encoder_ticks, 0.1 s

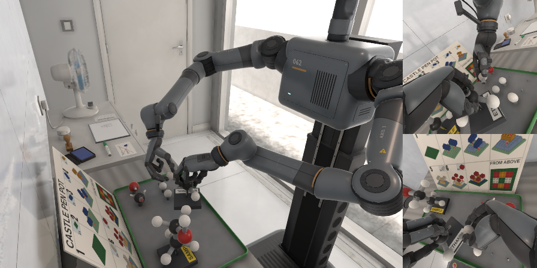R joints 49 63 -63 94 101 -49 51, 566 -154 932, -44 67 -60, 83 4 -56, 19, tips 17 29 123, 25 65 124, 6 65 124, -14 43 56. L joints 44 36 -77 107 0 -54 79, 530 -78 940, 21 -20 -96, -88 38 -27, 31, tips 16 -22 124, 26 -69 124, 6 -71 125, -14 -43 56. Torso joints 743. Base. Camera 839 536 1481, -44 -76 -47, -87 49 2
2601,2768,1326,3120,3203,1496,2625,19,17,29,123,25,65,124,6,65,124,-14,43,56,2551,2455,1171,3270,2046,1434,2949,31,16,-22,124,26,-69,124,6,-71,125,-14,-43,56,743,0,0,2048

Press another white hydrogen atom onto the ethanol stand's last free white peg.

2597,2719,1361,3024,3311,1427,2569,4,20,55,113,24,50,119,6,52,118,-13,43,56,2592,2515,1157,3296,2129,1544,2874,16,19,-50,115,25,-57,121,6,-57,120,-13,-43,56,742,0,0,2048
